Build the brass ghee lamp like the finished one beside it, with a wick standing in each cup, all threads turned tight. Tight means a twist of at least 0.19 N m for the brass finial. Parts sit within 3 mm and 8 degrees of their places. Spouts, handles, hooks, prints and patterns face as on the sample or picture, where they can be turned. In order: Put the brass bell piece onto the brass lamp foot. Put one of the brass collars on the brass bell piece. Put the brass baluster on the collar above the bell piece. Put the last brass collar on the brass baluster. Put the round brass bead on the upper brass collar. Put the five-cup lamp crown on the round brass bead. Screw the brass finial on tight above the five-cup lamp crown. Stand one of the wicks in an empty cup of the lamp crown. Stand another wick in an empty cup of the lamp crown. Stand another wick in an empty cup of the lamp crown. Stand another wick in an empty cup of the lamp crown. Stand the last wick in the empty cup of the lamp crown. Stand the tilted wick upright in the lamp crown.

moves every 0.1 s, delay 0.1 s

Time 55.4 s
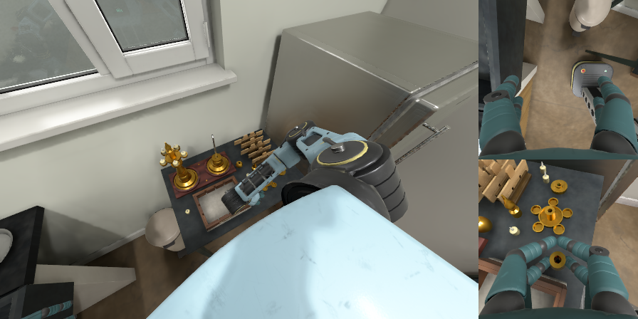C555 R519672324546575548572500431000t518491628i519506627m481515631r481483631e550589329 L377639217500600500574500568112t519566631i519434631m481434631r481566631e410579147 E457555

R492476506500499500500
R486471511500498499500e496486510
R478465518500496499500
R472459524500494500500
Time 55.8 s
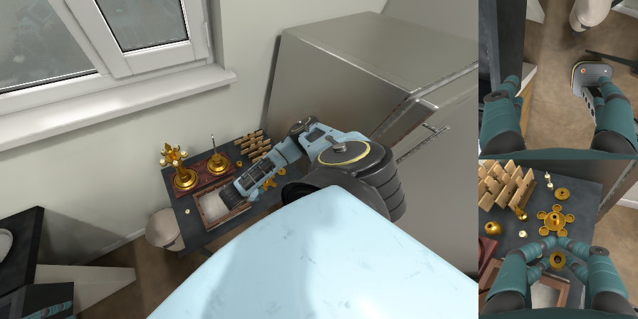C555 R517664326545575549573500432000t518491628i519506627m481515631r481483631e551586331 L377639217500600500574500568112t519566631i519434631m481434631r481566631e410579147 E457555

R467455527500492500500
R465453530500490500500
R463453531501489500500
R463454532501489500500
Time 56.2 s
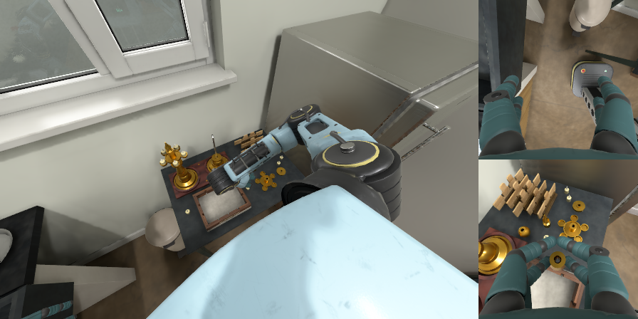C555 R506649336541575552579500438000t518491628i519506627m481515631r481483631e548579335 L377639217500600500574500568112t519566631i519434631m481434631r481566631e410579147 E457555

R463454532501488500500
R463454533500488500500
R464454533500487500500
R465453534501487500500
